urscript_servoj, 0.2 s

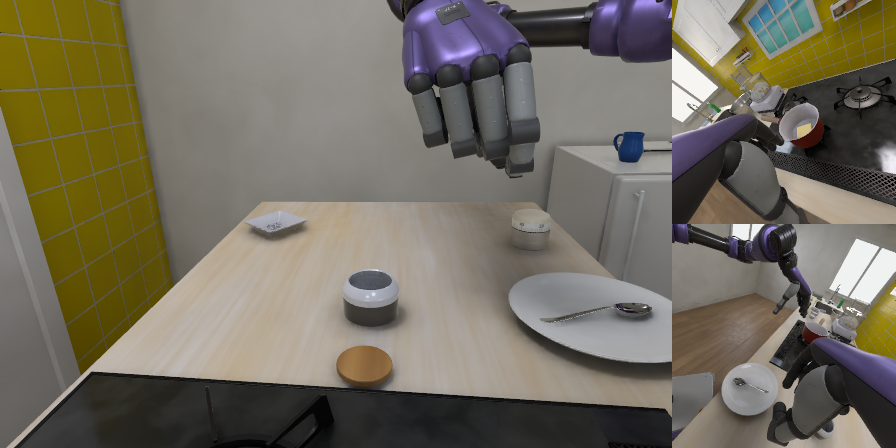R joints 31 92 -16 124 120 -65 -13, 508 -448 175, -19 18 -97, 67 74 1, 17, tips 29 51 196, 30 113 198, 11 76 130, -17 71 115, -38 68 104. L joints 93 16 -75 103 54 -99 78, 761 -10 175, 0 0 -100, -100 0 0, 168, tips 26 19 216, 37 -182 218, 7 -183 219, -22 -184 213, -49 -181 180. Torso joints 409. Camera 1002 -155 301, -56 -76 -34, -80 60 -4
servoj([0.5466, 1.5991, -0.2729, 2.1621, 2.0983, -1.1371, -0.2217]) # right
rq_move(229) # right
set_thumb([0.029, 0.051, 0.196]) # right
set_index([0.030, 0.113, 0.198]) # right
set_middle([0.011, 0.076, 0.130]) # right
set_ring([-0.017, 0.071, 0.115]) # right
set_little([-0.038, 0.068, 0.104]) # right
servoj([1.6164, 0.2818, -1.3074, 1.7896, 0.9365, -1.7350, 1.3663]) # left
rq_move(0) # left
set_thumb([0.026, 0.019, 0.216]) # left
set_index([0.037, -0.182, 0.218]) # left
set_middle([0.007, -0.183, 0.219]) # left
set_ring([-0.022, -0.184, 0.213]) # left
set_little([-0.049, -0.181, 0.180]) # left
set_torso([0.409])

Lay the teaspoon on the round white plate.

servoj([0.5883, 1.5891, -0.3008, 2.1634, 2.0899, -1.1573, -0.2071]) # right
set_thumb([0.030, 0.051, 0.196]) # right
set_middle([0.010, 0.076, 0.130]) # right
set_little([-0.037, 0.068, 0.104]) # right
servoj([1.6196, 0.2819, -1.3054, 1.7916, 0.9391, -1.7387, 1.3665]) # left
set_torso([0.407])
